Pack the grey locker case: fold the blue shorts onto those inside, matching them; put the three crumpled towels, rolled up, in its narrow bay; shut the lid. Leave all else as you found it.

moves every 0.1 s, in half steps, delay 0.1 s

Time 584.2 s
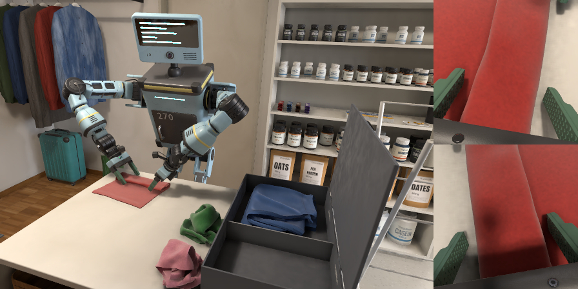C520 R401658559559577475461500408093e325558601 L432657547445581523538500592093e518559531

R500500500
hold
hold
hold
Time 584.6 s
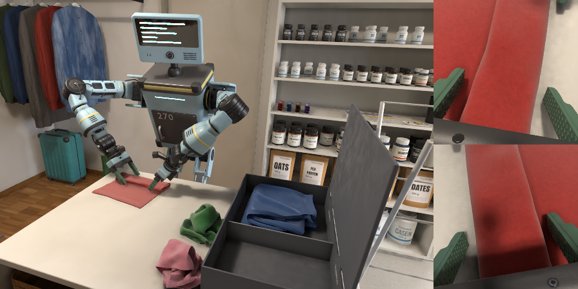C520 R401658559559577475461500408093e325558601 L432657547445581523538500592093e518559531

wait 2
R502496499499498498500
R502492499499498498490 L500500500500500500490
R501494502 L501500502
R503496503500500500482 L503500501500500500481
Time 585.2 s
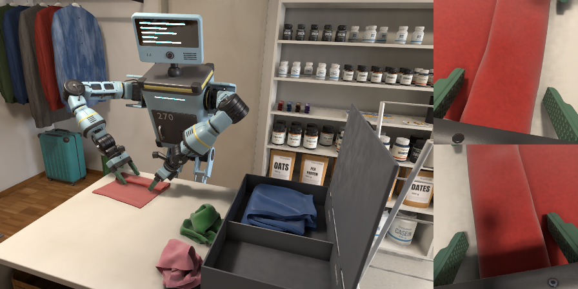C520 R401657559560576475462500408092e323561603 L432657547445581523538500592093e518559531

R503500503 L503500501
R503500503500500500491 L501500504500500500492
R501500504
R501500504502500499494 L501500504500500500494
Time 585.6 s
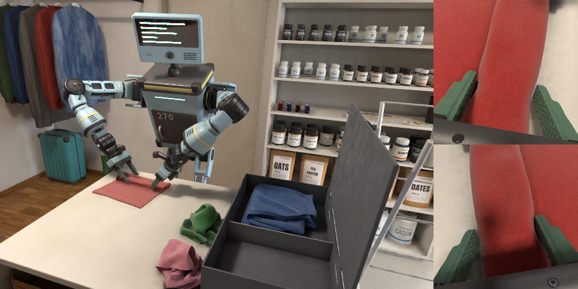C520 R402657559560576475462500408065e324558602 L432657547445581523538500592066e518558531

R502500506 L504500505
R502500508500500500494 L502502508499500498493
R504500507e499496496 L502502508
R504500505500500500494e482524516 L502500508500500500494
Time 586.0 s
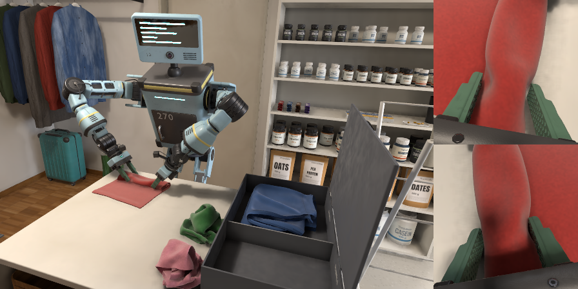C520 R402657560560576476462500408053e325557601 L433657549446581522538500592053e517557531

R500502506e480528521 L502500508
R502500506500500500493e485522518 L502500506500500500494
R504498505e487520517 L504500505
R502500506498500501494e487520517 L504500507500500500493
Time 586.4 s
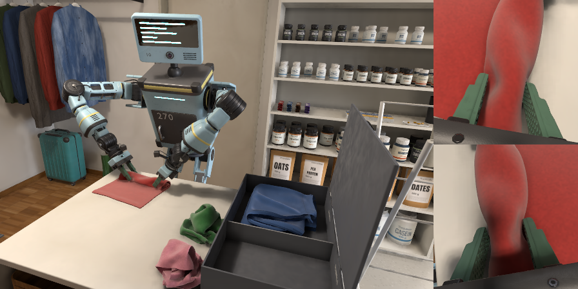C520 R403657562560576476462501407041e322562605 L433657550446581522538500592041e515555531

R502500508e489518516 L502500508
R502500508500502500494e489518516 L502500508500500500494
R502498506e492516513 L502500506
R502502508500500500497e492518513 L504502505
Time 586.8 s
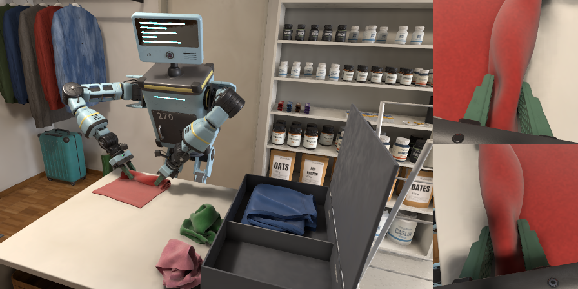C520 R403657563560576475462500408029e319566608 L434657551446581522538500592028e514553531

Re494510508
L501500502
L501502502
hold
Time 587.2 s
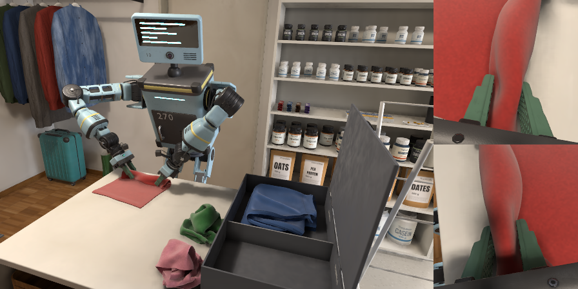C520 R404657564560576475462500408026e318568610 L435657552446581523538500592028e513552532

hold
R496500495503500501515e500500500 L497500497500502500512
R494498489503500501529e502500499 L495498491500502500527
R496494487e500498500 L494494489
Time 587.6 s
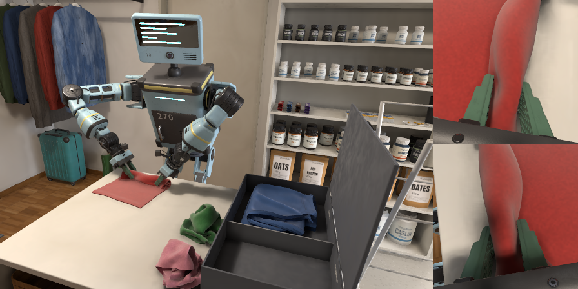C520 R403657564559577476462500408034e318568610 L434657552446581523539500592035e514553531

R496490487500500500518e499498503 L494490487500500500517
R494482489e493502511 L496484489
R495472491e491504518 L497472490
R498468494e487506523 L499466496
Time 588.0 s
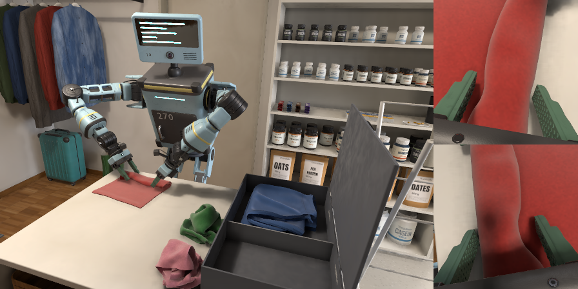C520 R402654561559577476461501408067e317568611 L433655549446581523539500592067e517555531

R498462494500500500496e487502523 L497460497500500500496
R498464494500500500500e490496516 L496462495
R494464487500500500497 L494464489500500500493
R486472482 L494470477
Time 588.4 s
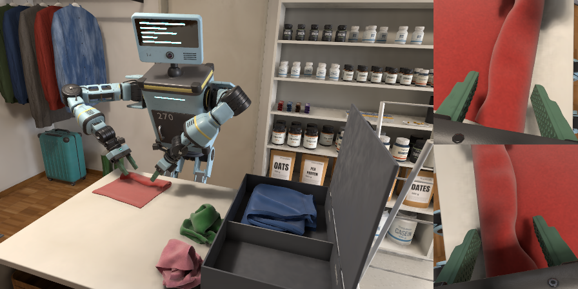C520 R402647560559577476461501408063e315568616 L433647548446581523539500592063e520551533

R477480476500500500496 L493480465502500499496
R474486471 L491484459
R471488470500500500495 L490486457501500502495
R470492468 L489488455
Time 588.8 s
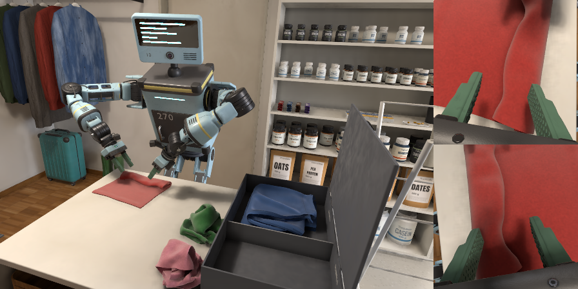C520 R397641555559577476462501408056e314567617 L431642541446581523539499592055e524553533

R469494464 L486492452500502500500
R467498463504502505500 L484498446501502496500
R466504461508502510496 L484502446499504492497
R467506458508504512500 L485504448499504490500
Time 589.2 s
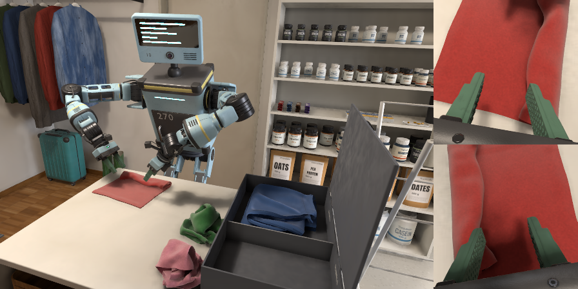C520 R391640547558578477461501408051e314568617 L428640530447582524540499592050e524558532

R470508461511504513500e518488467 L486508452499504490500e456504495
R471510463511504513500e520488466 L487508454499504490500e456506495
R474512464510502511500e521494468 L488510456499502490497e456512495
R475516468508502510500e518500471 L487516460501502491500
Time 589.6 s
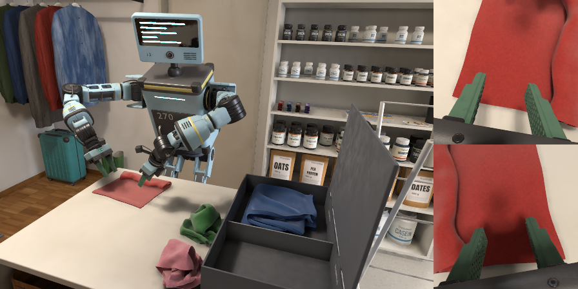C520 R384641538550584481459504409047e318566610 L425641519455586525543496590047e515560531

R480512471507502508497 L488512462499502492500
R488510483504502505500 L493510479
hold
hold
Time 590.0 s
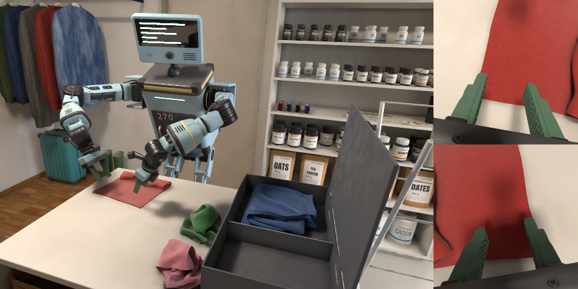C520 R380644533545588485457507410044e321566605 L423644512460588526543493590044e508564530

hold
hold
hold
R490508495501500502500 L497510490499502498500
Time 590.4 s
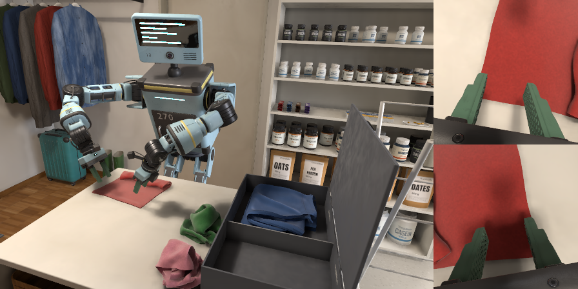C520 R380644533545588485457507410044e321566605 L423644512460588525543494590044e508564530

R480516490503500503500 L495522485
R477520489 L494530483501500497500
R480522490503500501500 L497534484501500496500
R482526491503500503500 L498534492499500496500
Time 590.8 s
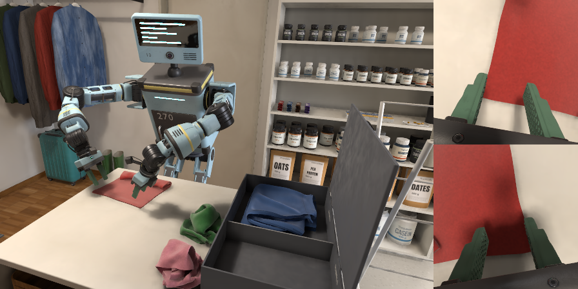C520 R376648531544589486457507410044e322568604 L422649509462589526544492590044e504567530

R487528494 L499534496
R492528496501500502500 L499534498
R496528499 L499530498e486514502
R498530501 Le490504501
